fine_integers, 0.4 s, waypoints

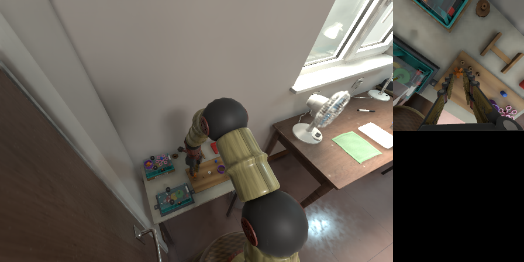R 559 106 63, -1 0 -100, 80 -59 -1, 24. Camera 58 179 977, 66 -12 -74, -17 -99 0
55879,10552,6298,-27979,-14128,162,2413

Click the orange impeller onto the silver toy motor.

55663,10574,4024,-28018,-14177,100,2415
